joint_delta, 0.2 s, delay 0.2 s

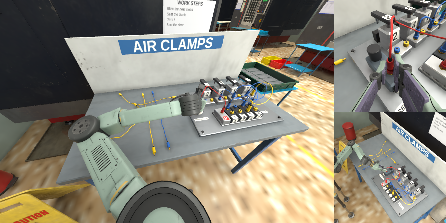R joints -49 87 78 137 133 69 -59, 707 -214 105, 72 -45 -53, -55 -83 -4, 13. Torso joints 609. Base. Head -4 44. Camera 236 -5 493, 72 -5 -69, -7 -100 0

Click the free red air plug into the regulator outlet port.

R502503500495485503505488 T499 B500500500
